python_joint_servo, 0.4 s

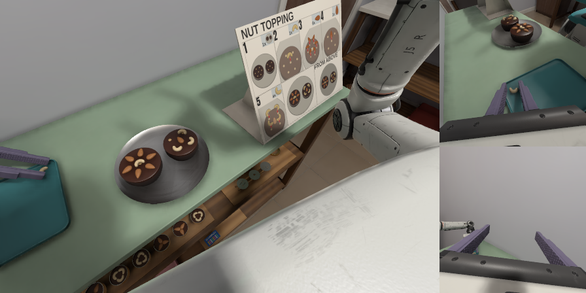R joints 52 34 5 140 -114 86 20, 447 -153 429, 79 61 -7, 61 -79 4, 128. L joints 75 38 -78 37 -55 93 -104, 561 266 24, -13 -70 -70, -98 19 0, 33. Torso joints 303. Camera 137 -32 444, 54 -26 -80, -44 -90 0
right.servo_j([0.914, 0.592, 0.085, 2.440, -1.993, 1.509, 0.358])
right.gripper.move(0.128)
left.servo_j([1.317, 0.668, -1.364, 0.651, -0.961, 1.631, -1.814])
left.gripper.move(0.033)
torso.move(0.303)

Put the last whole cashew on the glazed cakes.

left.servo_j([1.314, 0.667, -1.364, 0.650, -0.962, 1.628, -1.818])
left.gripper.move(0.030)
